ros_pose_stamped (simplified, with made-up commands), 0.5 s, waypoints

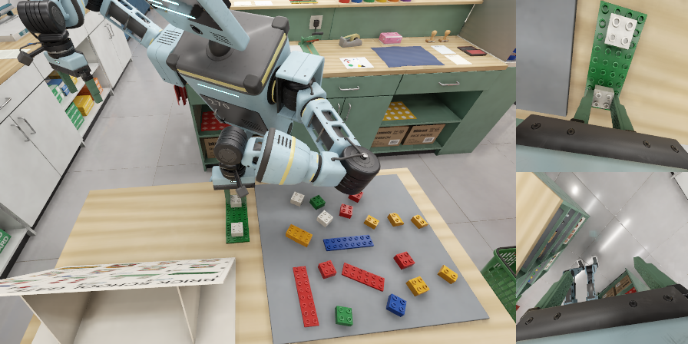R 433 -314 220, 0 0 -100, 0 -100 0, 110. L 429 222 24, 1 0 -100, 56 -83 1, 30. Base. Camera 789 495 625, -60 -33 -73, -49 87 0
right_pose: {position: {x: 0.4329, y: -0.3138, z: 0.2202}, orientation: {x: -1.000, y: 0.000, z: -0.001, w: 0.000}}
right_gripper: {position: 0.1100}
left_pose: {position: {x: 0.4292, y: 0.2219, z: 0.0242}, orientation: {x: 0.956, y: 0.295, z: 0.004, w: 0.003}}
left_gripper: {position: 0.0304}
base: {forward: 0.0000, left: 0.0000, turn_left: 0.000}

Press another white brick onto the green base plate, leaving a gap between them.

right_pose: {position: {x: 0.4342, y: -0.3134, z: 0.2201}, orientation: {x: -1.000, y: 0.000, z: 0.000, w: 0.000}}
left_pose: {position: {x: 0.4292, y: 0.2220, z: 0.0242}, orientation: {x: 0.956, y: 0.294, z: 0.003, w: 0.003}}
left_gripper: {position: 0.0413}
base: {forward: 0.0000, left: -0.0001, turn_left: 0.000}
